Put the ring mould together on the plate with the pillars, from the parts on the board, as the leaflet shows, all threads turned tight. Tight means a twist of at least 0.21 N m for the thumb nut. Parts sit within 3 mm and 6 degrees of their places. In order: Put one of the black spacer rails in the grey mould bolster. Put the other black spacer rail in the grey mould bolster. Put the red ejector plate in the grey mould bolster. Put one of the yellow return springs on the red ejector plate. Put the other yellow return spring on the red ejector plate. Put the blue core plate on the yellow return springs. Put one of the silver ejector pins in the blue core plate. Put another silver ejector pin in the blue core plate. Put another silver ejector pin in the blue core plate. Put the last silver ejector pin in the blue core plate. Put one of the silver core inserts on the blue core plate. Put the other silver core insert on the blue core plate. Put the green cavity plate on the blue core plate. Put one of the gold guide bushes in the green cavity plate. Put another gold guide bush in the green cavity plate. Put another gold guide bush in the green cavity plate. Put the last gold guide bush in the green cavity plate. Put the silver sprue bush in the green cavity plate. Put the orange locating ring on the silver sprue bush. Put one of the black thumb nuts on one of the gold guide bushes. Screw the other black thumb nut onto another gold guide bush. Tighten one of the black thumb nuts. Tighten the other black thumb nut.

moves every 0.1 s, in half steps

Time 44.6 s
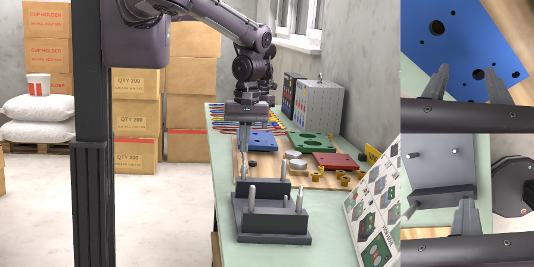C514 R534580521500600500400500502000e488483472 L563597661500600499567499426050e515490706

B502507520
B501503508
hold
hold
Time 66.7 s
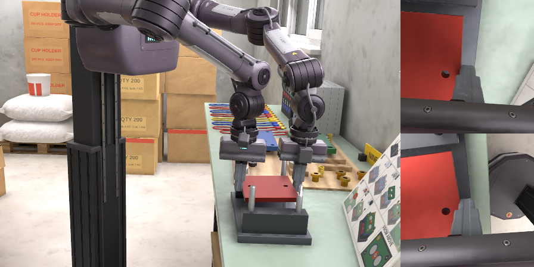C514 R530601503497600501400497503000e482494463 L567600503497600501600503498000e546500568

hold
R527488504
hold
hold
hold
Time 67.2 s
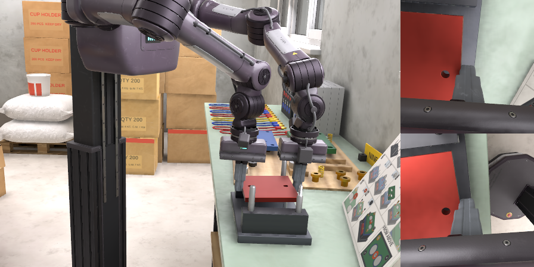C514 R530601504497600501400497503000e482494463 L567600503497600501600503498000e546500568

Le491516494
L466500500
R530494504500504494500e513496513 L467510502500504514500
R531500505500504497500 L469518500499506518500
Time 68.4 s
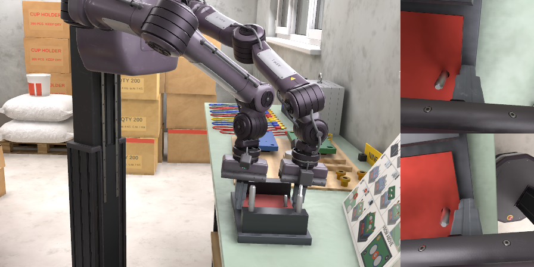C514 R531614504493600501400493504000e486502468 L567615503493600501600507497000e536512561

R527504501 L465510499
hold
hold
R507494499500498489500 L484500504499500499500
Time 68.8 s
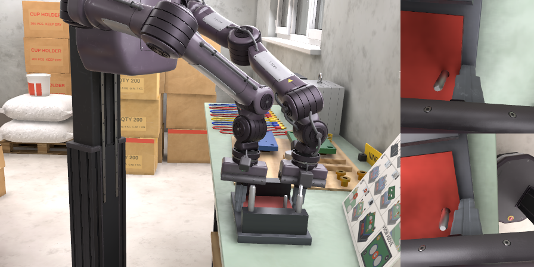C514 R531615505494600501400494504000e486503469 L567615503494600501600506497000e534514560

R490496499498494484500 L500494506497496486500
R489498500 L503490506
R490498502 L501490504
L497494503499500501500
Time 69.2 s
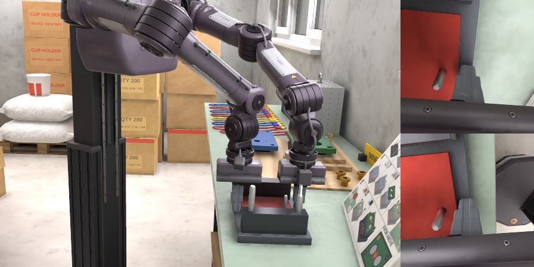C514 R529615504500600500400500502000e483502465 L568615503500600500600500498000e540511565

hold
hold
hold
hold
R499498504 L496496507
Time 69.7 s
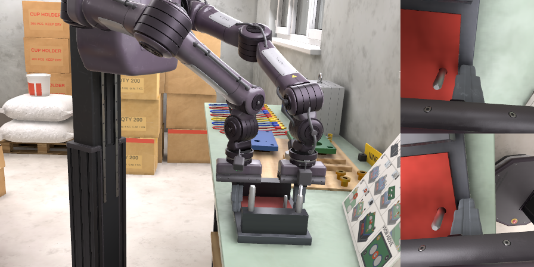C514 R529615504500600500400500502000e483502465 L568614503500600499600500498000e541511565

R500498506 L494496509
hold
hold
hold
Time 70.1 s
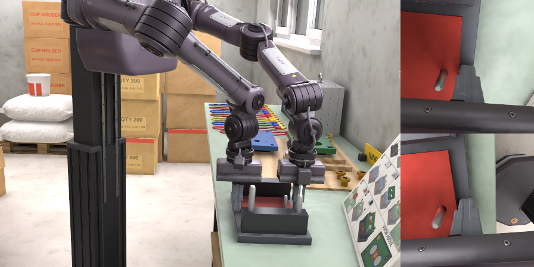C514 R529615505500600500400500502000e483502466 L568614504500600499600500498000e542511566

R499462501e503472497 L497460506
R494426500e496452487 L497422506
R480410486500506500500 L502408513
R459414468500514500500 L506418525500500500540
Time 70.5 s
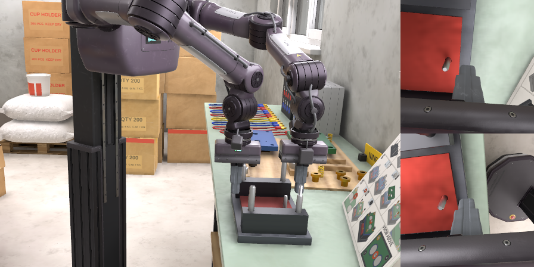C514 R527600502500600500400500505000e480494462 L569599505500600499600500498000e548503571

R436426443500522500500 L523440559
R419442426500528500500 L539464594
R409456416499530501500e388474443 L549486615
R407462415499530501500e376474452 L555500621500500500500
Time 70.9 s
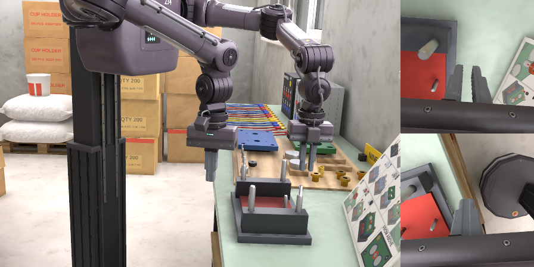C514 R511589488501600500403501523000e458486448 L576593522500600499600500498012e559497590

R406470416500532500500 L556510625
R409476419501530501500 L555516624
R420482430500526503500 L554522620
R436484443499522501500 L554524620
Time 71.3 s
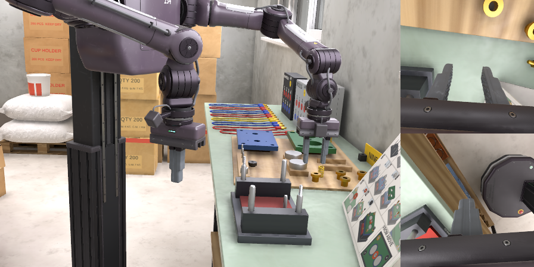C514 R491583469500600500411500545000e430485443 L590597552500600499600500498040e563497612

R454490458499516501500 L552526618e499502566
R470494473500510500500 L552528613e495500557
R484496487 L545524597e496502541
L535520579
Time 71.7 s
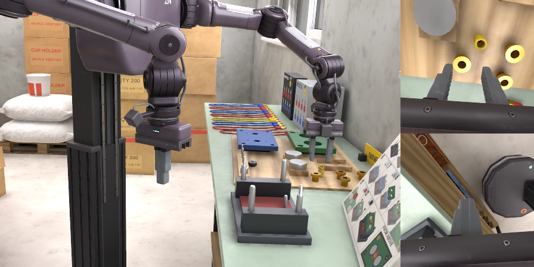C514 R485582464501600500414500551000e419486444 L600602572500600499600500498040e562497626

L526514556
R499500501 L516510538
L506504520
hold
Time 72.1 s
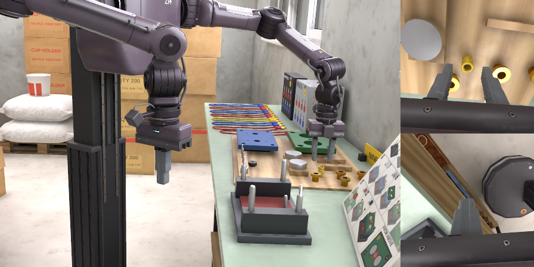C514 R485582464500600500414500551000e419486444 L605605581500600499600500498040e561497630

hold
hold
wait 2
L499498499
L499498496
